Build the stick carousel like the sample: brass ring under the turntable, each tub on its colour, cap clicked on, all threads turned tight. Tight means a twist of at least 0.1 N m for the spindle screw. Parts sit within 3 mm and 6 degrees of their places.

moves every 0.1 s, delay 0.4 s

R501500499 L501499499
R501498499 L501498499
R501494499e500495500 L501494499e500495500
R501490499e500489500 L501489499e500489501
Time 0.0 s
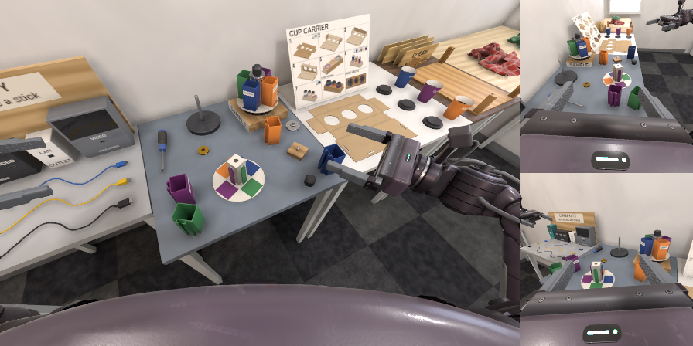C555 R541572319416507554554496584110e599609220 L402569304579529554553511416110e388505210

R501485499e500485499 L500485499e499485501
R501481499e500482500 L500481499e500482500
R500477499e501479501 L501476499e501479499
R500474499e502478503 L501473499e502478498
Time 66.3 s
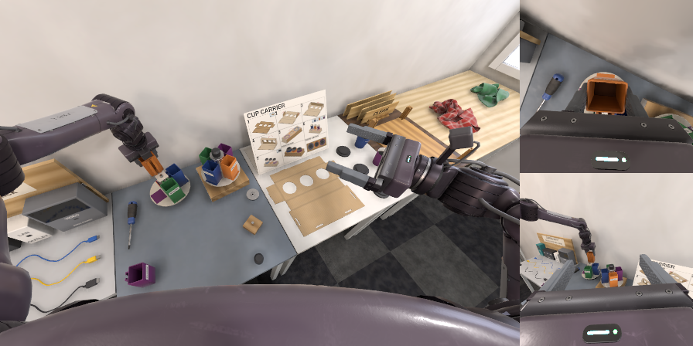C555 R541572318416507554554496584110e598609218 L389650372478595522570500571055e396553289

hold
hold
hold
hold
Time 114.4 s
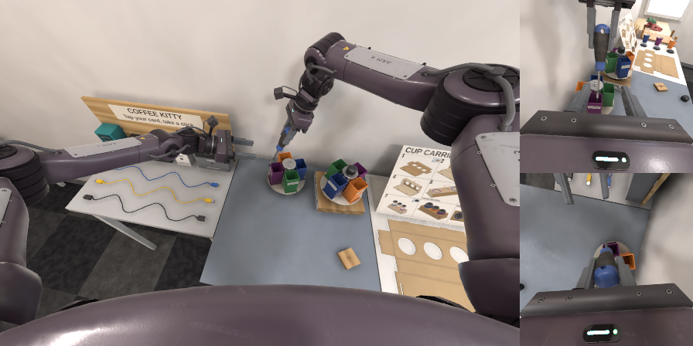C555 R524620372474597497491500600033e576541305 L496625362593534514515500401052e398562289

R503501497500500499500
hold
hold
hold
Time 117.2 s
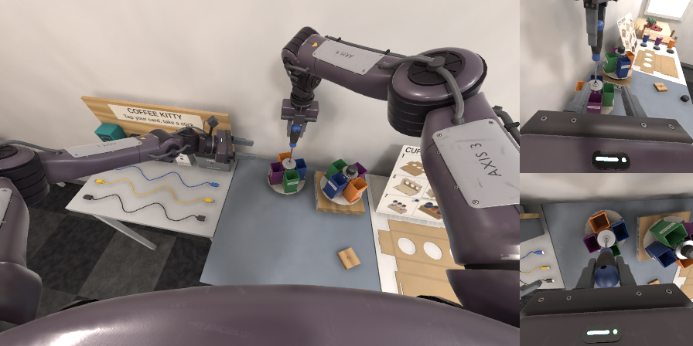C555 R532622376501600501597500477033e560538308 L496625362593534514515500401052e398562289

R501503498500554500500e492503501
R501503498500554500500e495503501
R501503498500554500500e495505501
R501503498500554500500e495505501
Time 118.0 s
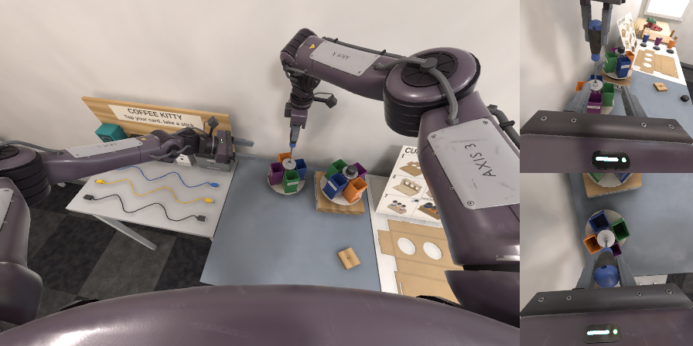C555 R532622376501600499472500404033e558537308 L496625362593534514515500401052e399562290

R501503498500554500500e495505501
R501503498500550500500
R501503497500531500500e497505501
R502503497500511500500
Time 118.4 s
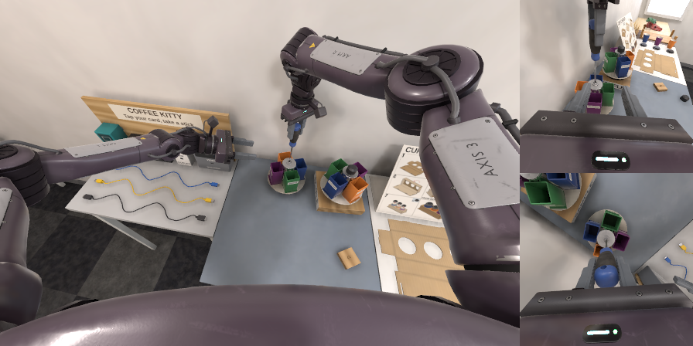C555 R532621376500600499411500454033e558537308 L496625362593534514515500401052e398562290

hold
R502503497500501500500
hold
hold
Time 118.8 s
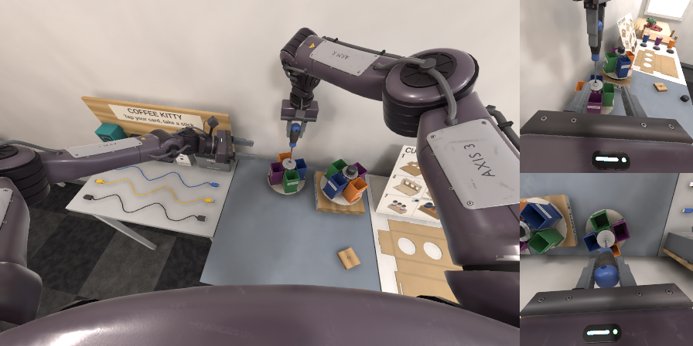C555 R532622376500600499400500510033e558538308 L496625362593534514515500401052e399562290

R502499497
R502495497500496500500
R502494497500476500500
R502496497500455500500
R501498496500446500500
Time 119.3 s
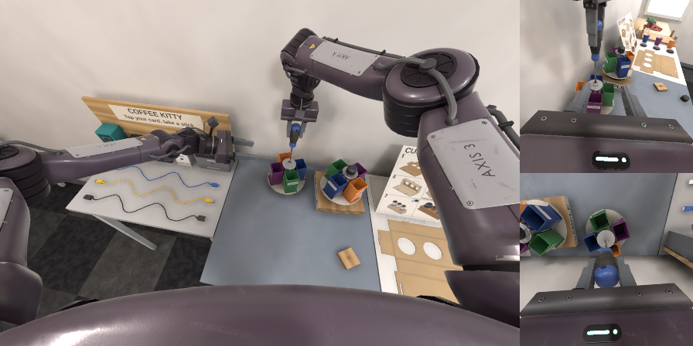C555 R532622376500600499401500511033e558537308 L496625362593534514515500401052e399562290

R501499497500444500500
R502500497500444500500
R502499498500444500500e496498499
R502499498500444500500e497502500
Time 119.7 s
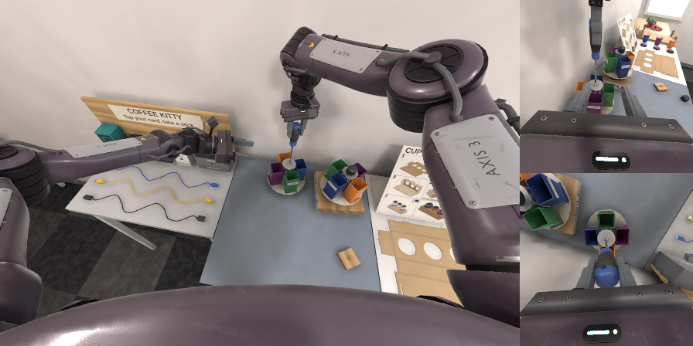C555 R532620376501600499410500456033e558534307 L496625362593534514515500401052e398562289

R501499498500445500500e496504501
R501499498500444500500e496505501
R501500498500444500500e496505501
R501499498500444500500e496505501
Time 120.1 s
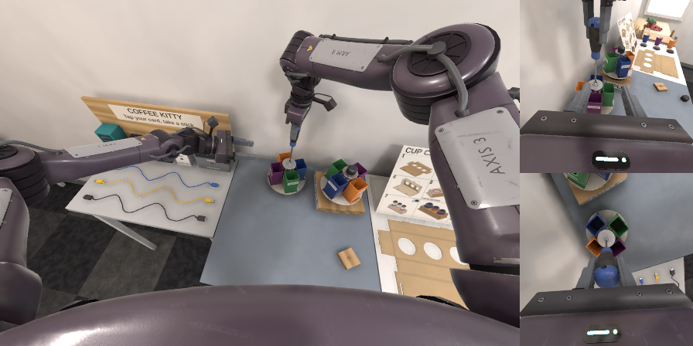C555 R532620376501600500475500403033e558531306 L496625362593534514515500401052e398562289

R501499498500444500500e496504501
R502500498500444500500e496504501
R501499498500444500500e495504501
R501499497500444500500e495505501
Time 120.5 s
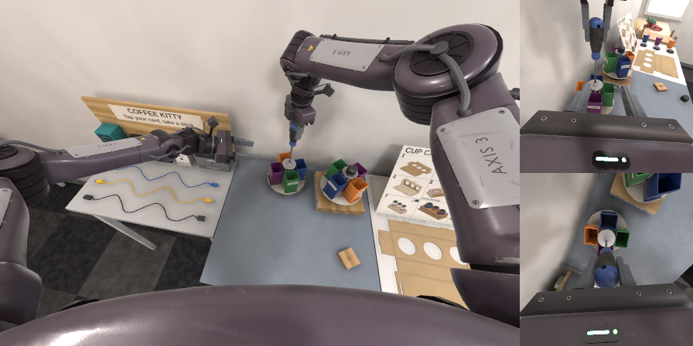C555 R532620376501600500547500412033e559531306 L496625362593534514515500401052e398562289

R500499497500444500500e495504501
R500499498500444500500e494504501
R501499498500444500500e494504501
R501500497500444500500e495505501
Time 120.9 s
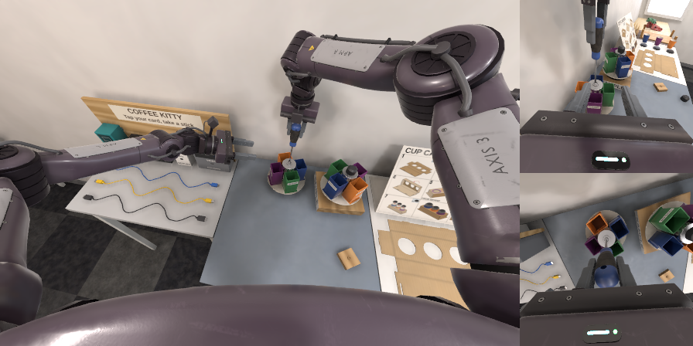C555 R532620376501600501598500478033e559531306 L496625362593534514515500401052e398562289

R501499497500444500500e495504501
R501499497500444500500e494503501
R501500497500447500500e493503501
R501503497500467500500
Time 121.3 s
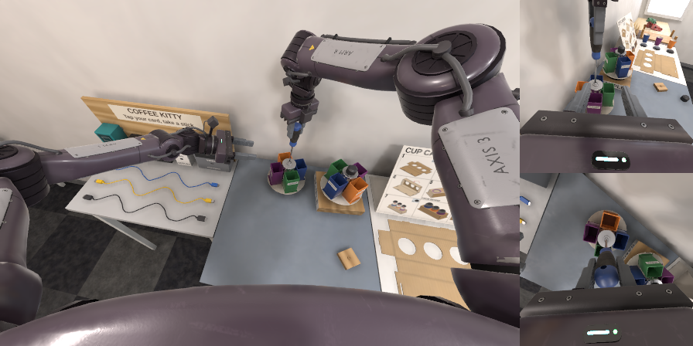C555 R532620376500600501581500559033e559531306 L496625362593534514515500401052e398562289

R501506497500492500500
R501504498500522500500
R501502498500545500500
R501502498500555501500
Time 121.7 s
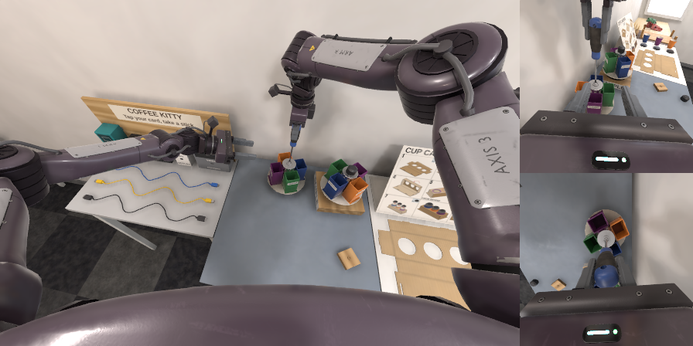C555 R532621376500600501515499599033e559531306 L496625362593534514515500401052e398562289

R502502498500557501500
R502502498500558501500
R501502497501558501500e497508501
R501502497501557500500e498504501
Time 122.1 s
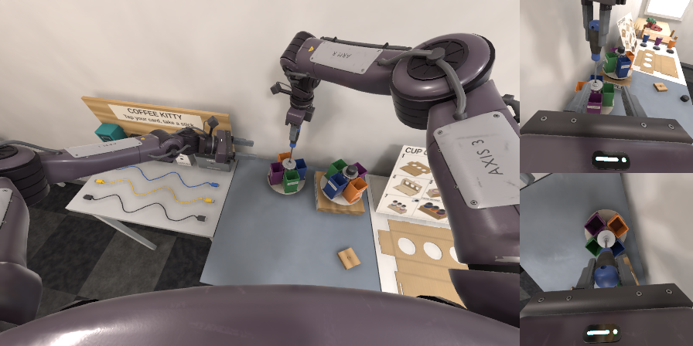C555 R532622376500600501553499585033e559533307 L496625362593534514515500401052e398562289

R501502497501557501500e496505501
R502502498500557501500e494502500
R501502498500557501500e493502500
R500502497500557500500e495505501
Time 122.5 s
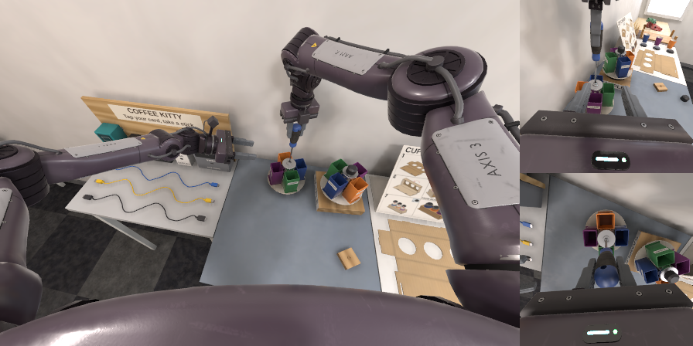C555 R532621376501600501599499515033e559537308 L496625362593534514515500401052e398562289

R500502497500557500500e494505501
R501503497501557500500e495506501
R501503498501557500500e495506501
R501503498500557501500e493503500
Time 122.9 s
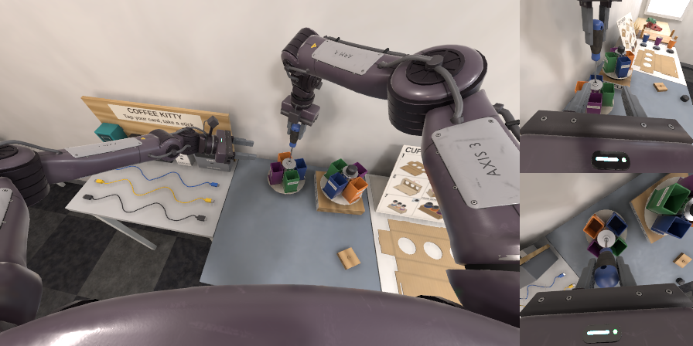C555 R532622376501600500569500427033e559537308 L496625362593534514515500401052e398562290

R501503498500557500500e494502500
R501503498501557500500
R501503498501557500500e496506501
R501503498500557501500e497504501
